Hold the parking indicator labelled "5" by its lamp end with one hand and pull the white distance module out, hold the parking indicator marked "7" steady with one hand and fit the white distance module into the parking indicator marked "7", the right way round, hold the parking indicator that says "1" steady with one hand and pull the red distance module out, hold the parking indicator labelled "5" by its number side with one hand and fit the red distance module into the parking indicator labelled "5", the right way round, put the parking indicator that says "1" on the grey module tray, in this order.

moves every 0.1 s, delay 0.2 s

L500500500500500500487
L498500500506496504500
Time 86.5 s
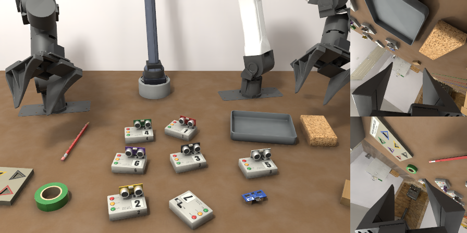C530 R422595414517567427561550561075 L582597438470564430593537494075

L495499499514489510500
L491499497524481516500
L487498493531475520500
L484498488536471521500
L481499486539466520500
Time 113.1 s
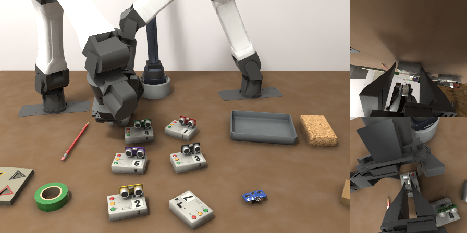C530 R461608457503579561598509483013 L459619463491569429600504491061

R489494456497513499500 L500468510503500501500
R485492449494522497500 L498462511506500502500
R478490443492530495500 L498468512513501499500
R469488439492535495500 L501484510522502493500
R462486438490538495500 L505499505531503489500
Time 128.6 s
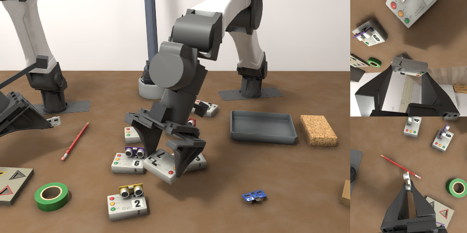C530 R428603416547585522546497411013 L490604384464586465580510440069

L470483578508456496500
L474484579505454495500
L478487578501453495500
L484491578497451494500
L492496578492451494500
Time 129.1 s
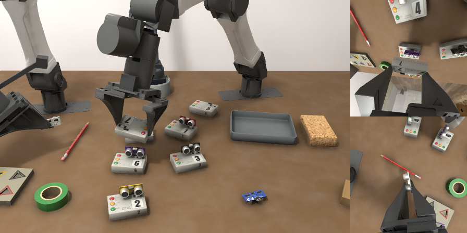C530 R428603416547585522546497411013 L474600410480592466596512475069

L500498576488452494500
L507501571483455494500
L512503563479460495500
L514510551477467496500
L513518539478475498500
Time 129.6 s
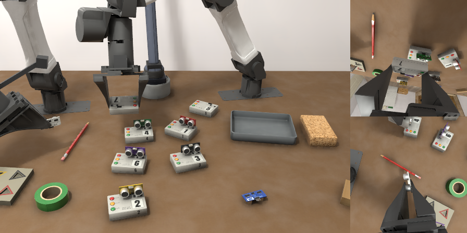C530 R428603416547585522546497411013 L466602440504591460598503517069

L509530523482483499500
L503538511487490500500
L499538500
L496538494494496502500
L497536493496498500500
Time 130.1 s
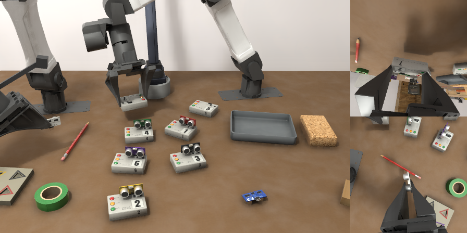C530 R428603416547585522546497411013 L469611459522583448592500540069

L500531494
L501522495
L502514495497499499500
L503512496
L503512496498499498500
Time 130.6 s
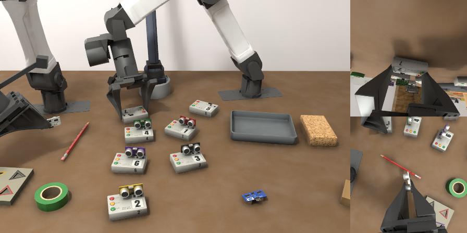C530 R428603416547585522546497411013 L469620458522581446591503542069

hold
hold
L500500500500500500500
hold
hold
hold
L500500500
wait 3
L500500500500500500510
hold
hold
R502496496 L499490500498499500500
R502497496 L497475502498499501500
L494463505500501503500
L489455509502505505500
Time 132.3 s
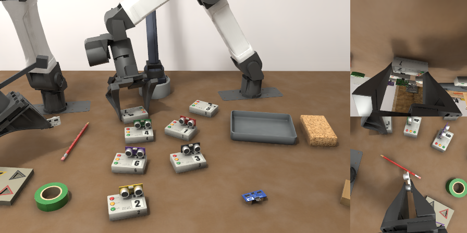C530 R428603416547585522546497411013 L469620459523581446591502541075

L485451510504511509500
L481449508506517513500
L478441506506524518500
R502497498498502498500 L474430504505531523500
L476425504502538525500
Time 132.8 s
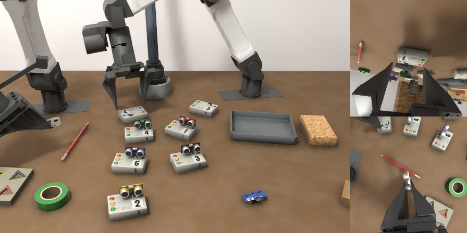C530 R428603416547585521546497411013 L467611460518582446593504538075

L482425503498544524487
R502497497 L489431502492549521500
R503497496499503499500 L492438502487552517500
R509497499499505499500 L494451502482553513500
R519497505501507500500 L497464500478553509500
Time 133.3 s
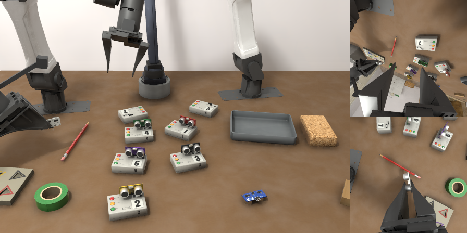C530 R428603416548585521546496411013 L461587460477583448596529504062

R531496512501509500500 L500479499474552505500
R543494521502510501500 L504493497472550502500
R551492528502511500500 L507509496470548499500
R554492532502513500500 L509523496471546496500
R551494537503514500500 L511537497473543494500
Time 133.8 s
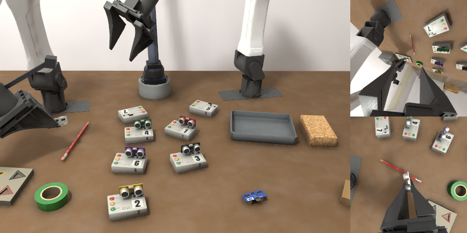C530 R433603419547586522543499410013 L463576461444569455580532450062

R546498541504514499500 L513548499476539493500
R538501542505513498500 L511556500481532493500
R531504541506512498500 L507561501487523494500
R525506537 L502556501492515497500
R521506533505509498500 L498549499495509500500
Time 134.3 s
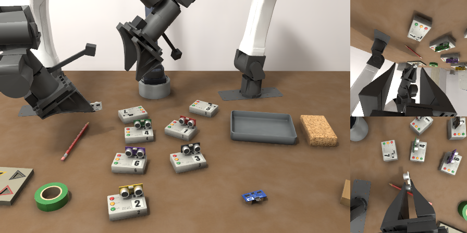C530 R449602435547586520538501407013 L469592461434567466552508415062

R519505527 L497544497498505500500
R517503522503506498500 L500538497
R514501516503504498500 L500526497499501501500
R510500509502503498500 L500516497499501501500
R507500505502502498500
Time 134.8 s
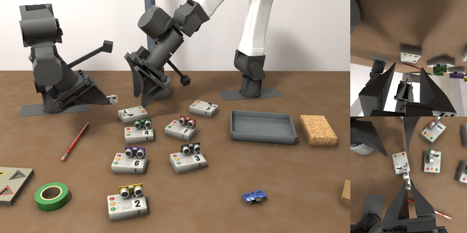C530 R455604448548585521533505406013 L472611462435570471542501409062

hold
L500505498500501500500
hold
L502507499501501499508
L496503499500498501500
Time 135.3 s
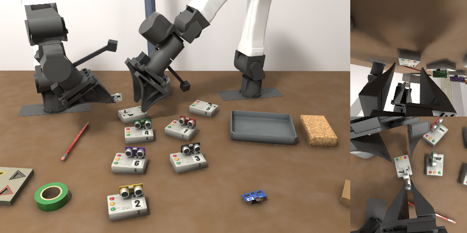C530 R457605450548585521532506405013 L472613461434569470542501409062

L487497498499495504500
L485501498499494504500
L490511499500494503500
L494517500500496501500
L498521500500497500500
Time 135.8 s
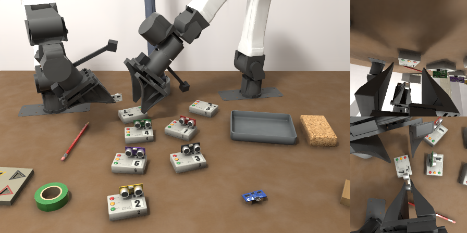C530 R457605450548585521532506405013 L471614461434568469543501410070

L502521500
L504518502501498498500
hold
L501507501
hold
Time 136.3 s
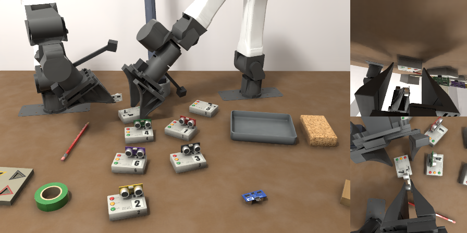C530 R457605450548585521532506405013 L470618461434568468545502411070

hold
L501506501500499499468
hold
hold
hold
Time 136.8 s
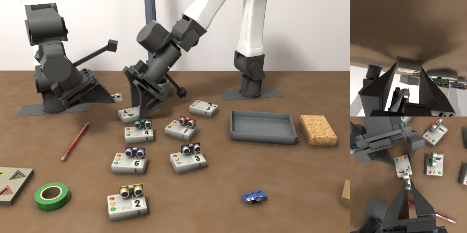C530 R457605450548585521532506405013 L470619461435568468546502411050

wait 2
R506507501501501500500
R509514500500502502500
R512519500500501503500
R513521501
R514521501500501504500
R514520501
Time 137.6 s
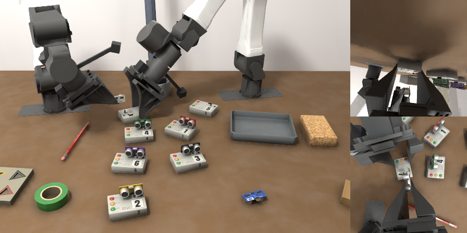C530 R460606451548585522533506406013 L470619461435568468546502411049

R514519503500501503500
R512519504
R509519506500501503500
R507517507500501503500
R505514506500500503500
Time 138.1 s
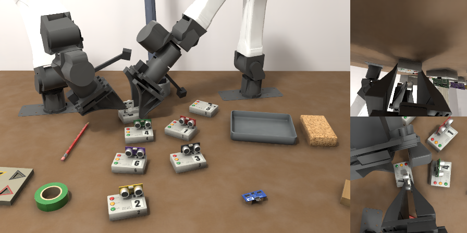C530 R465611453546586523535507407013 L470619461435568468546502411049

R502511504
hold
R499508500
hold
R498507501501501502500
